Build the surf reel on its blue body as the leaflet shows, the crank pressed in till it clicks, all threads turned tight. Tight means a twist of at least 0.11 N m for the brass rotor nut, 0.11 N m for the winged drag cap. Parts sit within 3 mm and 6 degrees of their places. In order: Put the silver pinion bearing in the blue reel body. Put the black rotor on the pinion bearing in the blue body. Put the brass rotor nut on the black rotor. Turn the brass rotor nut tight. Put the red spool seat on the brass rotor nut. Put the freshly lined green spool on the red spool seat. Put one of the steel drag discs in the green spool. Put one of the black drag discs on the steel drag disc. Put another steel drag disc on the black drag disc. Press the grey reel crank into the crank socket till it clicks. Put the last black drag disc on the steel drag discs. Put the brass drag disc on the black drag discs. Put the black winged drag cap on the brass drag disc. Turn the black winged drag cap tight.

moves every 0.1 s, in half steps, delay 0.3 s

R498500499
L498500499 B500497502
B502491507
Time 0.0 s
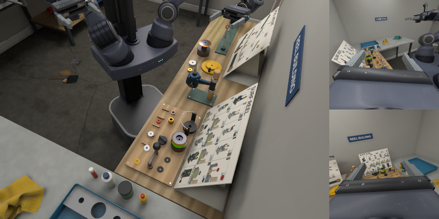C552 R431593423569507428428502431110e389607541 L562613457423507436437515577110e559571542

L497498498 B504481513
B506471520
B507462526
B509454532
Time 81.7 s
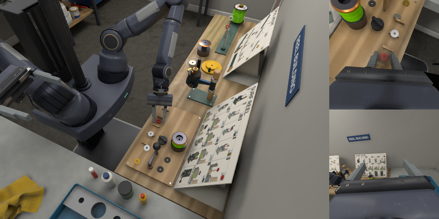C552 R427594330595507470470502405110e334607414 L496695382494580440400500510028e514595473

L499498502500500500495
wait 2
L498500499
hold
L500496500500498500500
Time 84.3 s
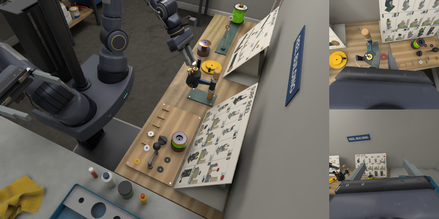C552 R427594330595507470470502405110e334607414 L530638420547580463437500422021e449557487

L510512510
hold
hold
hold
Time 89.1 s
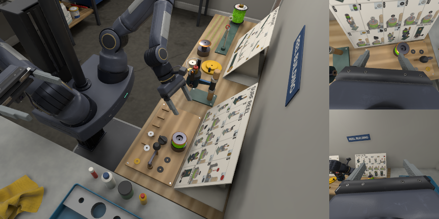C552 R427594330595507470470502405110e334607414 L521662375548579461436500423085e503580469

L492536433498508499500
L494522458500506500500e512532463
L498508483e509518489
Le503506499
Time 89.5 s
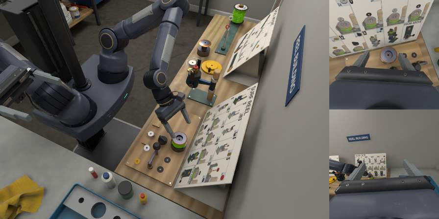C552 R427594330595507470470502405110e334607414 L519672357545579458431500428085e511591450

hold
L499498502
hold
hold
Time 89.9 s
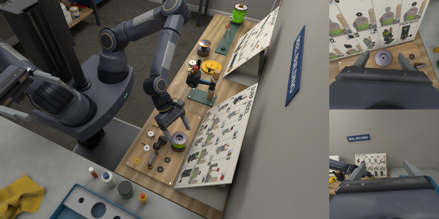C552 R427594330595507470470502405110e334607414 L519676352544579457429501429085e513595445

L501496503
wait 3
L499514502
L499528502
L499532502
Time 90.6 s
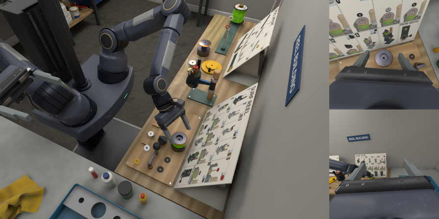C552 R427594330595507470470502405110e334607414 L519675352544579456429501429085e512595445

L500526500
L499514502
hold
L497500501
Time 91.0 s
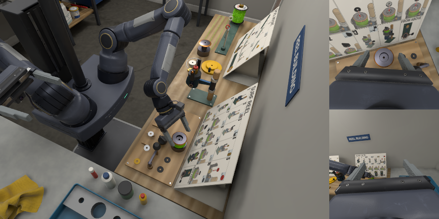C552 R427594330595507470470502405110e334607414 L519680352544579456429500429085e513597444

L500500500500500500473
hold
hold
L499498502
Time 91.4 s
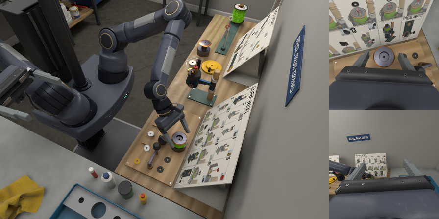C552 R427594330595507470470502405110e334607414 L519682352544579456429500429085e514598443

hold
hold
hold
L499498502498500499492
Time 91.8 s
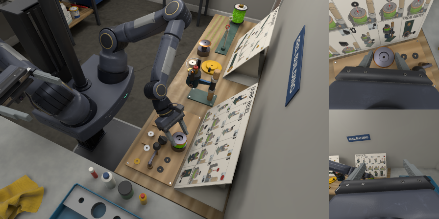C552 R427594330595507470470502405110e334607414 L519682352544579457429501429064e514598443

hold
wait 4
L503472511
L506446526500498500500
L512426551500494500500
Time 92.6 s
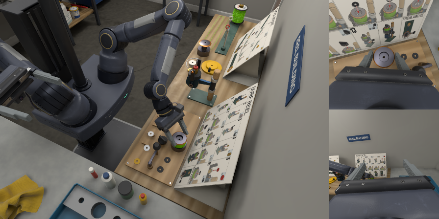C552 R427594330595507470470502405110e334607414 L519682352544578456429500429063e514598443

L519422575500490500500
L522422586500488500500e468442592
L523422589500488500500
L524424587500488500500
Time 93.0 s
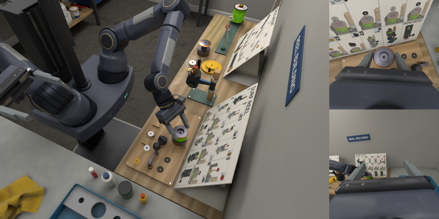C552 R427594330595507470470502405110e334607414 L520673357545578457430500428063e511592450

L524424587500488500500
L524424587500488500500
L523424585500490500500
L524422587500490500500e413460575
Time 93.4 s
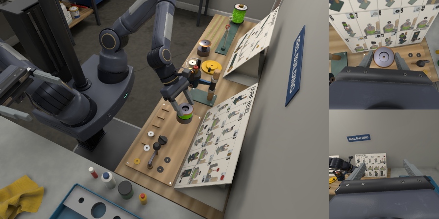C552 R427594330595507471470502405110e334607414 L525657375548578461437500423063e503580469

L523424585500488500500
L525424586500488500500
L523426585500488500500
L524438595502488501500
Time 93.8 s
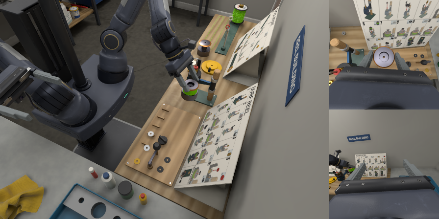C552 R427593330595507471470502405110e334607414 L530641393551578464443500418063e486570487

L522456594502490501500
L526472596501490498500e379466446
L524486590499490497500e427486470
L518512566500494500500e475500499
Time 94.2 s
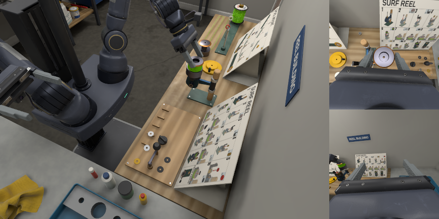C552 R427593330595507471470502405110e334607414 L534628409553578468449499414063e461561492

L510536538500496500500e505504507
L505548512
L499548502500498500500
L498530499
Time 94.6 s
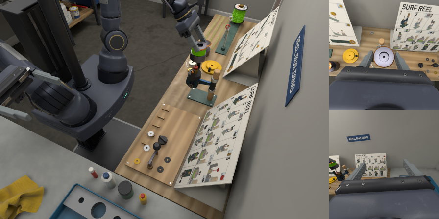C552 R427593330595507470470502405110e334607414 L540624429556578472456500410063e444557486

hold
hold
hold
L500500500
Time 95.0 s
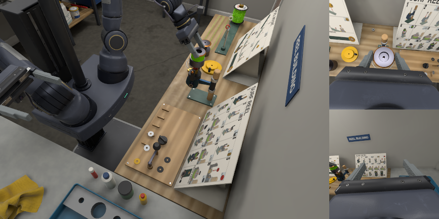C552 R427593330595507470470502405110e334607414 L540633431556578473457500410063e448557487

hold
L500502500
L501504498
L501506498
L500508500
L498510499
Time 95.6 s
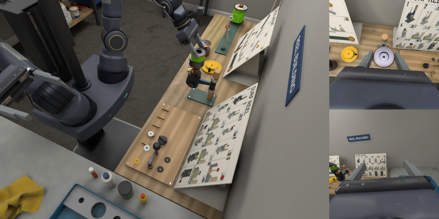C552 R427593330595507470470502405110e334607414 L540633431556578473457500410063e448557488

L500510500
L500510500
L500512500
L498510499
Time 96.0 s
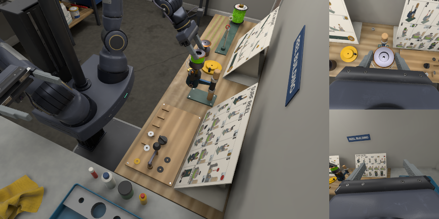C552 R427593330595507470470502405110e334607414 L540635431556578473457500410063e449558488

hold
hold
hold
hold
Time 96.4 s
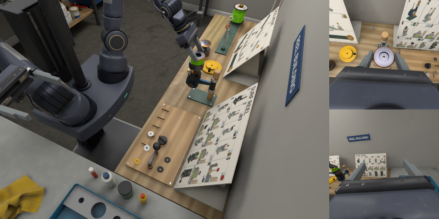C552 R427593330595507470470502405110e334607414 L540638431556578473457500410063e451558489

hold
L503500499
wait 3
L500516500
L500534500
